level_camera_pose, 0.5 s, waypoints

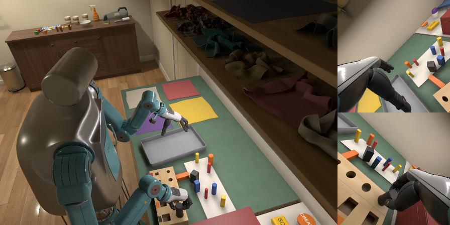R -12 932 573, 0 100 0, 98 0 20, 25, tips 15 26 124, 21 66 126, 4 66 125. L -19 790 888, 0 100 0, -98 0 -20, 96, tips 15 12 123, 21 -106 124, 4 -106 125. Base. Camera 1033, -4 60 80, 100 6 0
R497733393500600500598500520025t500500500i500500500m500500500 L495697472500600500402500480096t500500500i500500500m500500500 B500500500

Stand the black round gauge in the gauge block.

R497739393500600500598500520010t500511498i499492498m500497499
